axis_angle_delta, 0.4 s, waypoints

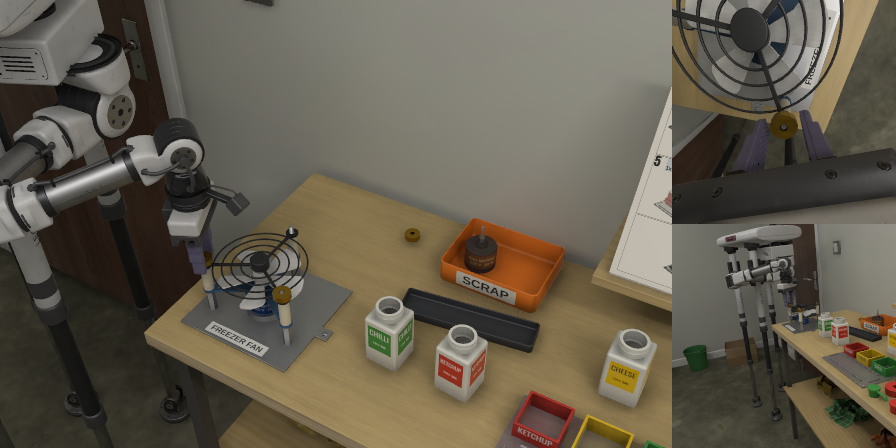R 473 -209 122, 0 1 -100, 4 -100 -1, 37. Base. Camera 883 -1124 998, -15 75 -64, 99 16 -5

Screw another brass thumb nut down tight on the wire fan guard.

position: 0.0 0.0 0.0; rotation: -0.01 0.04 1.00 2.5; gripper: 0.0
base: 0.0 0.0 0.0
